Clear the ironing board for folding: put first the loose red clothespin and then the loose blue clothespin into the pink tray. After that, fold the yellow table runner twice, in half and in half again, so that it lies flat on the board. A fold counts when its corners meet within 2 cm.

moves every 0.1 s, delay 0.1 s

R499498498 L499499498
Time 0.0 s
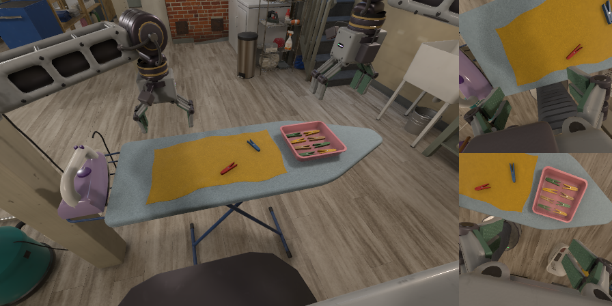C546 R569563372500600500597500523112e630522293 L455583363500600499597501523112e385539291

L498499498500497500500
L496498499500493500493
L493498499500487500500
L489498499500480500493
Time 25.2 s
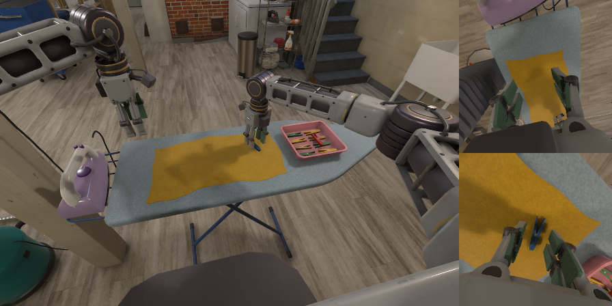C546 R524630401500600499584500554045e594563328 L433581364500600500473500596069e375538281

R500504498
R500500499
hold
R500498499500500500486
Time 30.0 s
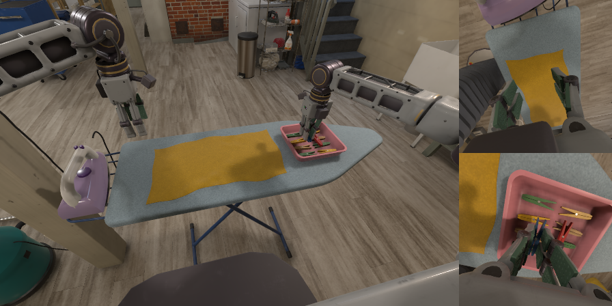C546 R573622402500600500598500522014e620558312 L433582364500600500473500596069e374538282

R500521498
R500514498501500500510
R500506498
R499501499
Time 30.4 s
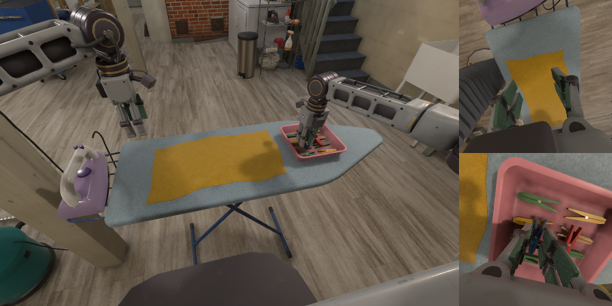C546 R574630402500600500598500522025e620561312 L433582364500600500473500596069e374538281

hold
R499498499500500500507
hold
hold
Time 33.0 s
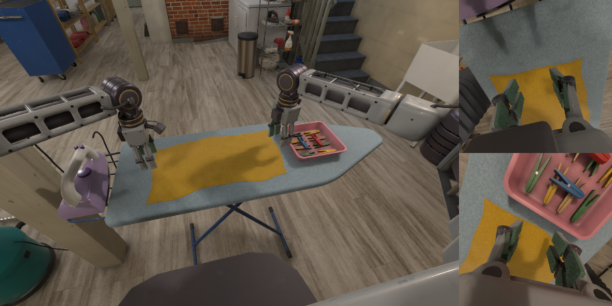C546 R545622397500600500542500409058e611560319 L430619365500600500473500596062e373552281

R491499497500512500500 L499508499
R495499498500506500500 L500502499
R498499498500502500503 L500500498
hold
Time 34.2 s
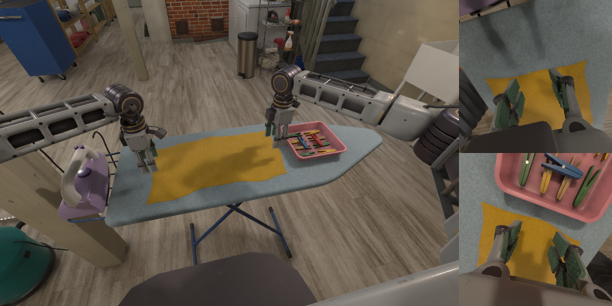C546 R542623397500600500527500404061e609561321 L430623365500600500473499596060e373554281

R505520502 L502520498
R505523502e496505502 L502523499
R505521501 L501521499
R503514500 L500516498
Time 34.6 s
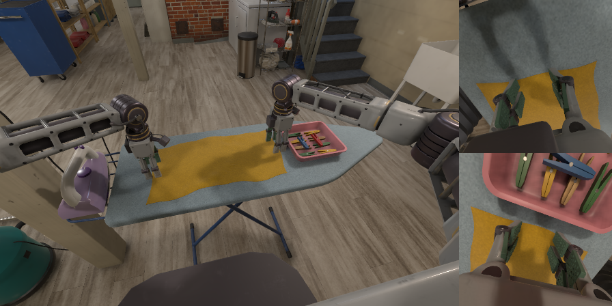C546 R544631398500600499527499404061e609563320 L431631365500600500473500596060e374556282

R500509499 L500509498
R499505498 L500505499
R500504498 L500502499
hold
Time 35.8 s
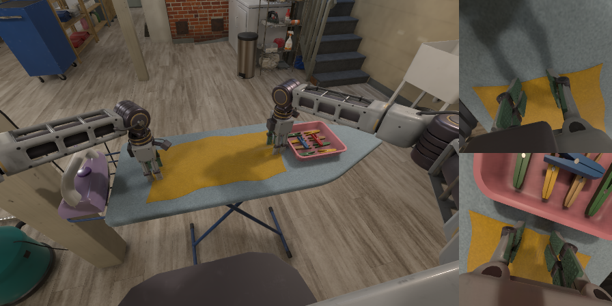C546 R544634398500600501527501404046e609564321 L431634365500600500473500596050e374559283

R501501495 L500500497501500500490
R501501495499500500490 L500500497500500500490
L500500497500500500490
R500501496499500499490 L500500497500500500490
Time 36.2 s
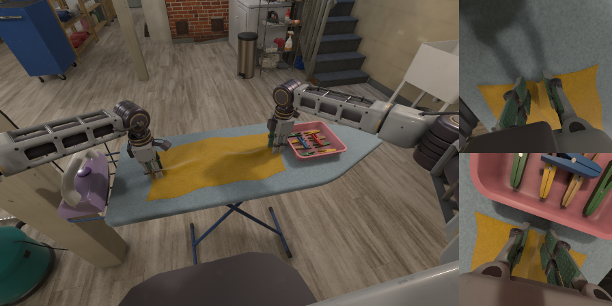C546 R545634397499600501527501404029e610564320 L431634364500600500473500596030e374559282

R500501496 L500500497
R501502496499500500492 L499501497500500500490
R501502496 L500501496500500500490
R501502495500500500494 L500501496500500500492
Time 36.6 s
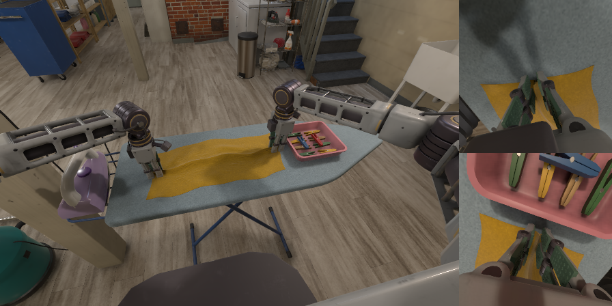C546 R545634397499600500527500404014e610564320 L432634363500600500473500596013e373559282

hold
R500502496499500499495 L499501497
R500502496 L500501496500500500495
R500502496500500500500 L500501496
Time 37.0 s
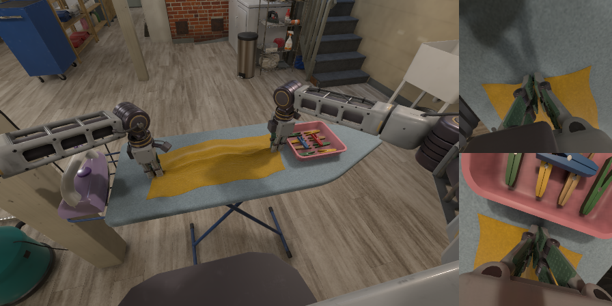C546 R545634396500600500527500404002e610564319 L432634362500600500473500596003e373559281

hold
R500501497 L500500497
R500497497 L500496497
R500491497 L499490498
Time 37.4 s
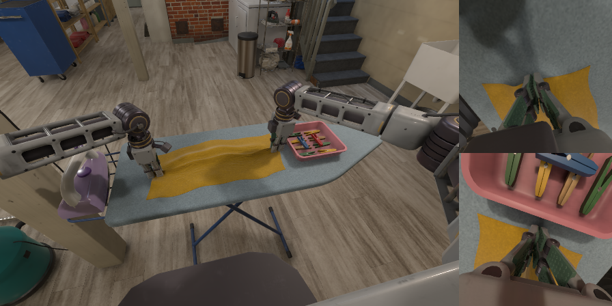C546 R545634395500600501527501404002e611564319 L432634362500600500473500596002e373559281

R500483498 L499482499
R500477499 L499477499
R500479499 L500480498e502489503
R500484499 L500485498e503492504
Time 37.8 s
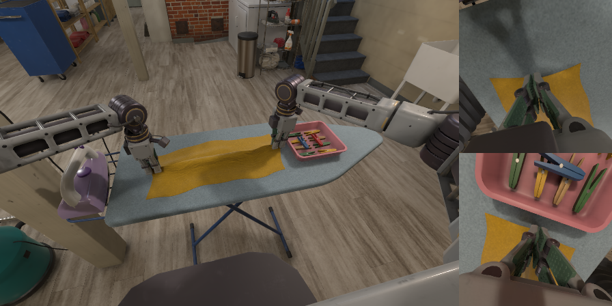C546 R545628395500600500527501404002e612562318 L432628362500600500473500596002e372556280

R499491499 L500491499
hold
R499498499 L499498500
hold
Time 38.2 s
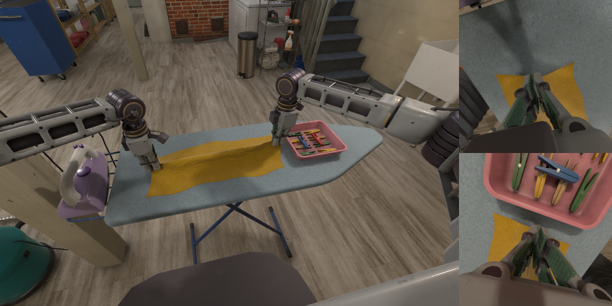C546 R545625395500600500527500404002e612561319 L432624362500600500473500596002e372553280

hold
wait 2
R500493497 L500493497
R500485495e499494501 L499486495
R499474491e501490500 L499475491
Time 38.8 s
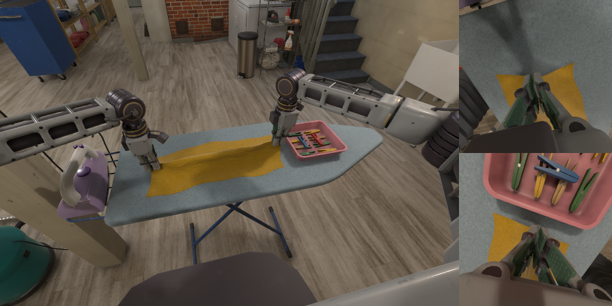C546 R545623394500600500527500404002e613560318 L432623361500600500473500596002e371552280

R499465488e503488499 L499466488
R499462486e504490498 L499463485
R500463485e504489498 L499463484
R499467483e503492498 L499467483
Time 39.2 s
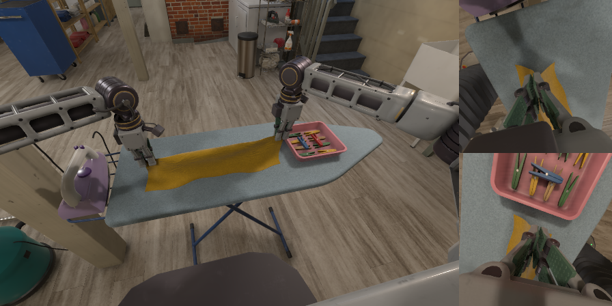C546 R545611390500600501527501404002e616555316 L432610357500600500473500596002e368547276

R499475481e505495496 L500474481
R499479479e505495496 L499478479
R500482477e506496495 L499483477
R499481478e505494496 L499483478
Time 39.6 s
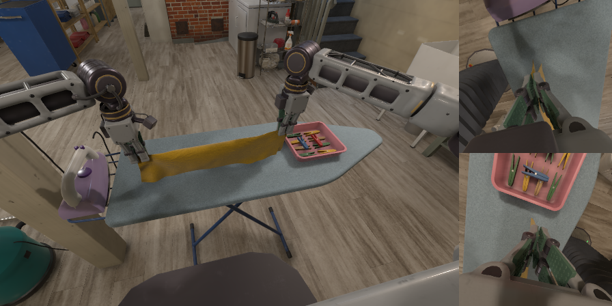C546 R545602383500600501527501404002e619554314 L431601350500600500473500596002e365545273

R499483480e504496496 L499483479
R499487485499500500500 L500487484
R500492490 L500492490
R500495495 L500496495
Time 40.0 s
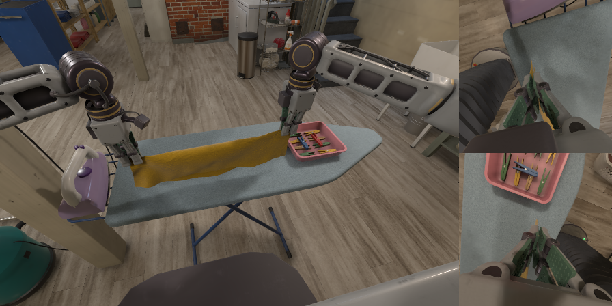C546 R545595376500600500527500404002e622552311 L431595342500600500473500596002e362543268

hold
hold
hold
hold
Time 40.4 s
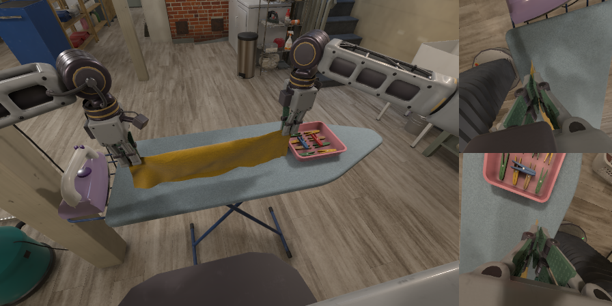C546 R545595374500600500527500404002e622552311 L431594341500600500473500596002e362542267

hold
hold
hold
hold
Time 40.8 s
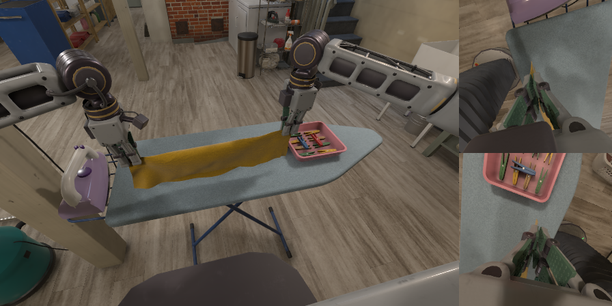C546 R545595374500600500527500404002e622552311 L431594341500600500473500596002e362542267

hold
hold
hold
R500499499 L499499499
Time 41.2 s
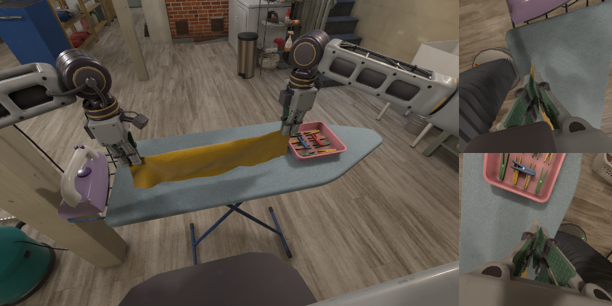C546 R545595374500600500527500404002e622552311 L431594341500600500473500596002e362542267

R498501503 L498501503
R497504508 L497504509
R495510516 L495510516
R494516522 L493517521
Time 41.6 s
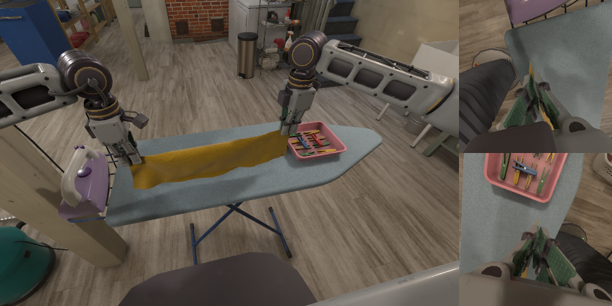C546 R544596376500600500527500404002e621552312 L431595343500600500473500596002e362543268

R493522523 L492523522
R493525522 L493525522
R493526521 L493525522
R493526521e482506513 L493525522
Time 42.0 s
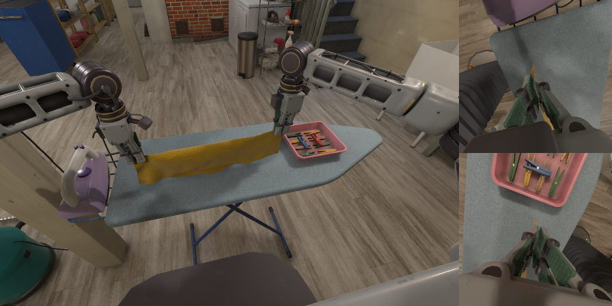C546 R542605386500600499527499404002e615555317 L428605352500600499473501596002e365546272

R493525522 L492526523
R493523524 L492525524
R492523525 L492524525501500501500
R492522525 L492522525
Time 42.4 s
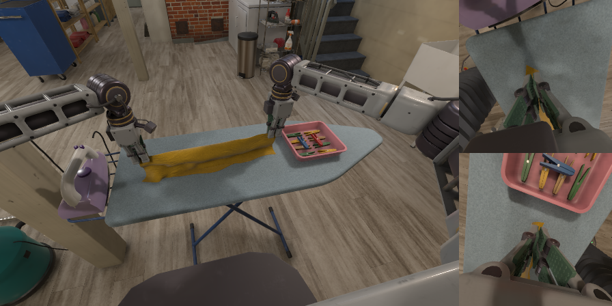C546 R538617397500600499527499404002e605559323 L425617364500600499473501596002e371552280

R492520525 L492520524
R493519524 L492518524
R493517523 L492517524
R493515522501500500510 L493516522501500500510
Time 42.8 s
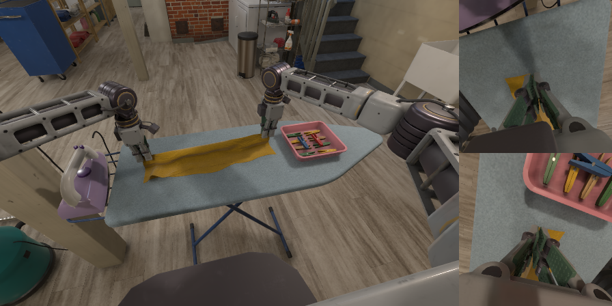C546 R535625407500600499527499404002e597562327 L422625373500600499473501596002e376555284

R493511521501500500507 L493511520501500500507
R494506518501500500523 L494507519501500500523
R495501517 L494501518
R495497515501500500528 L495497515501500501529
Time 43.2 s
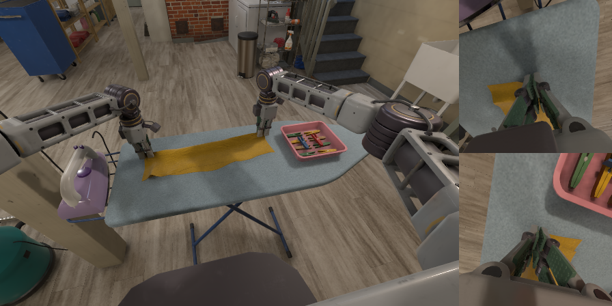C546 R532631417500600499527499404007e584565331 L419631384501600499473501596002e384559290

R495489511 L496489511
R497481506501499500497e484490506 L498481507501500500522
R498477495501493500500 L503478497501500500500
R498479484501487500489 L508479487500500500487
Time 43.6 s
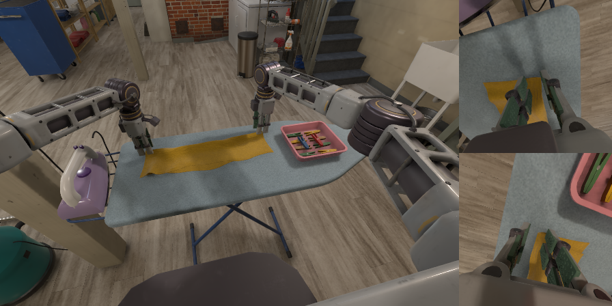C546 R531628421500600499528500404030e580562332 L418627388500600500473500596032e386557292

R497487474500479500500 L513487478500500500500
R496493467500473500492 L517493473500500500491
R495498464499470500500 L518498471500500500500
R495498464499469500495 L518498471500500500495
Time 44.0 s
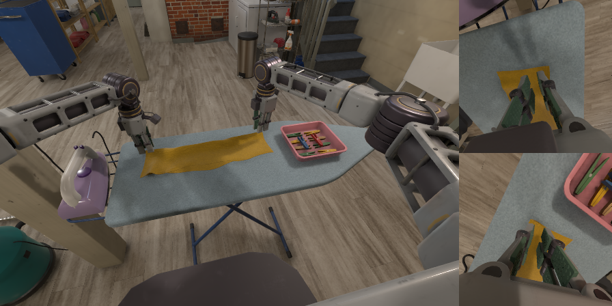C546 R530622413500600501553500415012e590561330 L422622381500600500473500596011e381555288

R495498465499470501500e517500493 L518498471e492497492
R496497466499471501495e516498493 L518498472499500499495
R497498473499477500500e509498496 L514497477
R497499481499484500500 L509499483
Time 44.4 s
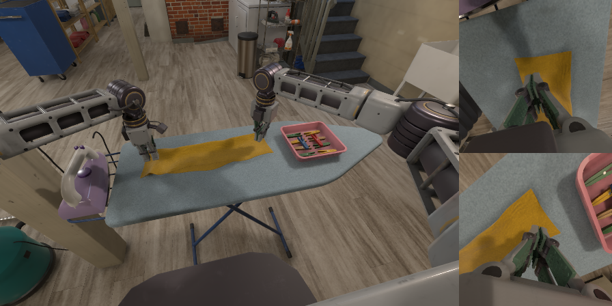C546 R528622397500600500587500450000e601560326 L431622368500600500473500596000e375554283

R498498491 L503498493500500500500
R499499496500498500500 L501500497
hold
hold
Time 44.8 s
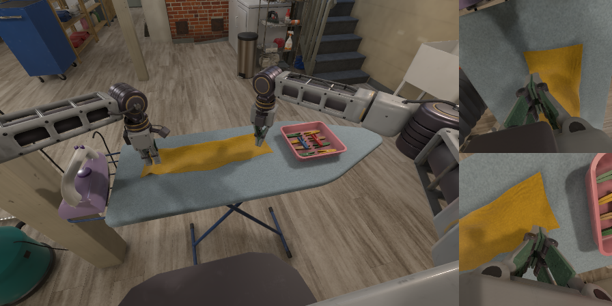C546 R527622394500600500591500459000e602560325 L432622366500600500473500596000e374554283

R498503501 L496503504
R495509504 L492509509
R493518505 L490518511
R494523504 L491524509
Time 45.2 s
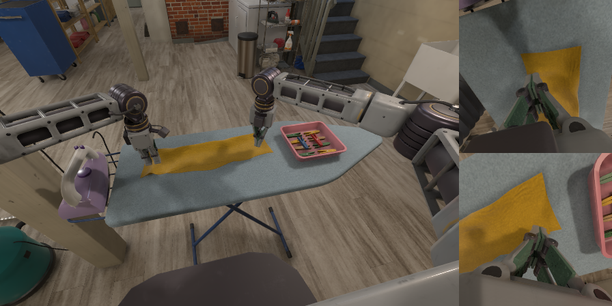C546 R526624395500600500591500459000e600561326 L431624368500600500473500596000e375555284

R497523501 L495523504
R499518499 L499518500
R502510498 L502509499
R505503499 L503503499
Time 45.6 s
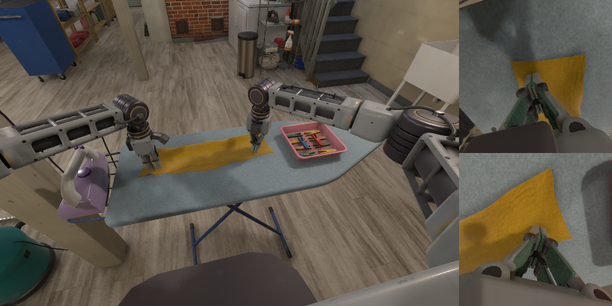C546 R525635396500600500591500459000e598565326 L429634370500600500473500596000e377559285

R510500501 L507500501
R514500502 L509500502
R517500503 L511499502
R517500503 L511499502
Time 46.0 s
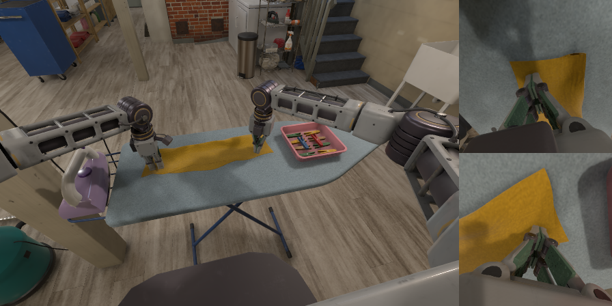C546 R528635397500600500591500459000e600565326 L431635371500600500473500596000e379559286

R513499502 L509498502
R508496501 L505495500
R504489500500499500500e499493502 L502487498
R501481499500498500517 L499477496500500500511
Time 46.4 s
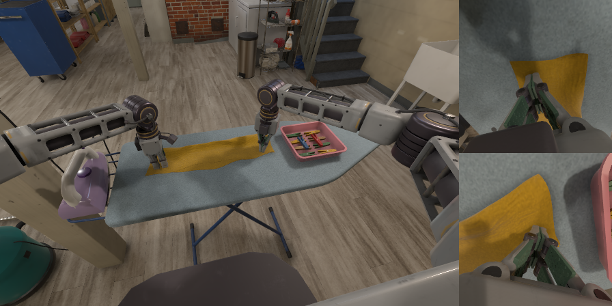C546 R533634398500600500591500459000e602565324 L434634372500600500473500596000e380559288

R499479499500492500500 L493464487e490484493
R499483499500485501536 L487454477500500500524e481478485
R499487500500481502500 L484450469
R499490500499479502530 L483449466500500500513
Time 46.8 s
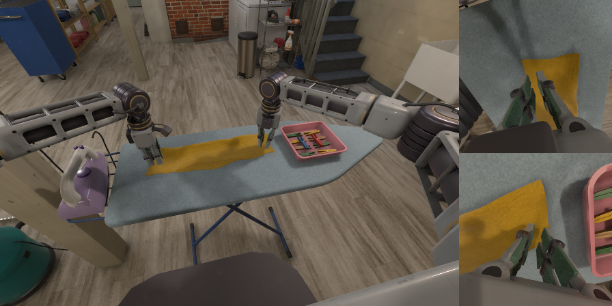C546 R533627398499600500595501470026e603561324 L432621367500600500473500596023e375552283

R499490501500478501500 L482446466
R499491501500478501530 L481449465499500500515
R499490501500477502500 L478457459
R499490501500478502520 L475466453499500500512
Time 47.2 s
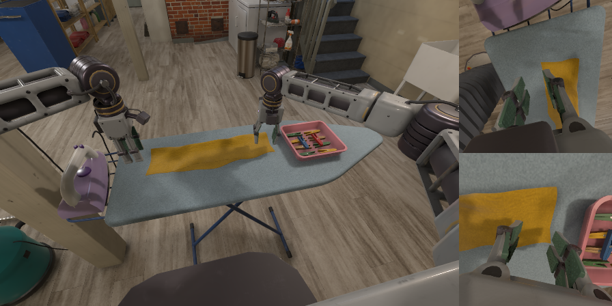C546 R533624399498600499600502500064e603561325 L425599353500600501473499596044e365545271

R500492500501483502500 L471474448
R500493500501488501500e497495502 L469478446499500500510
R500496499500494500500e496496502 L468481446
R500497499500498500500 L469481447499500500506
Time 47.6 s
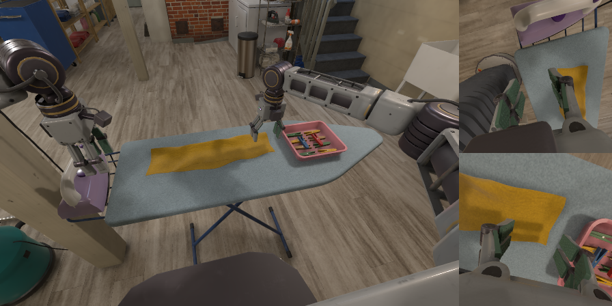C546 R533621400495600499596505527084e603559325 L412587330500600501473499596065e352543246

R500500499 L475484456
L482488467
L491494483
L497497494
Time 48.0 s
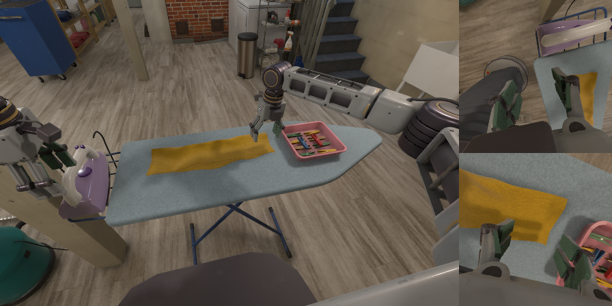C546 R533621400495600499596505528084e603560325 L403582315500600501473499596070e349544232

hold
hold
hold
hold
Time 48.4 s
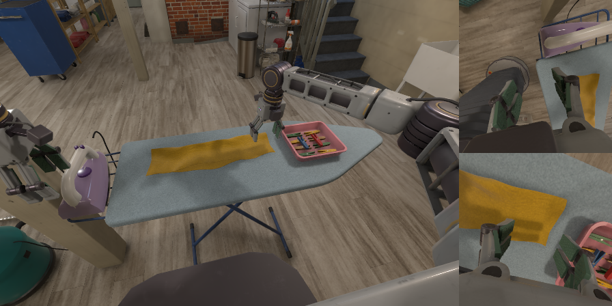C546 R532621400495600498596505528084e602560325 L402582314500600500473500596070e348545230

R501498498 L501499498
hold
R501498499
L501498499
